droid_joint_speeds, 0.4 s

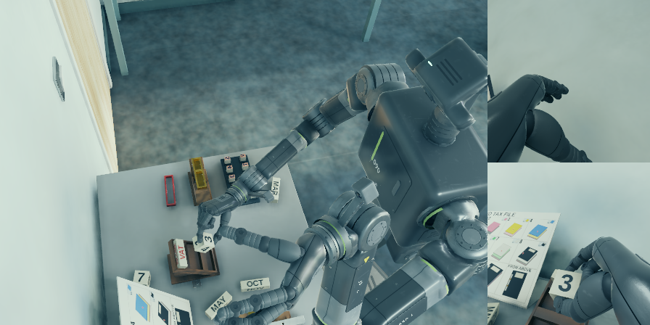R joints 7 28 -34 95 7 6 50, 486 -68 115, 49 70 -51, 72 0 69, 21, tips 15 21 124, 16 71 125, 6 45 63, -10 43 55, -22 42 51. L joints 79 22 -16 115 -7 -98 108, 508 283 751, 96 -24 11, -23 -97 -8, 96, tips 15 12 123, 21 -106 124, 4 -106 125, -13 -107 122, -28 -104 102. Torso joints 386. Base. Camera 562 520 1354, -16 -54 -82, -97 23 3

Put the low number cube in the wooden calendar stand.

[0.01, -0.02, 0.01, -0.04, 0.00, 0.02, -0.01, 0.93, 0.000, 0.000, 0.000, 0.000, 0.000, 0.000, 0.000, 0.000, 0.000, 0.000, 0.000, 0.000, 0.000, 0.000, 0.000, 0.00, 0.00, 0.00, 0.00, 0.00, 0.00, 0.00, 0.00, 0.000, 0.000, 0.000, 0.000, 0.000, 0.000, 0.000, 0.000, 0.000, 0.000, 0.000, 0.000, 0.000, 0.000, 0.000, 0.000, 0.000, 0.000, 0.000]
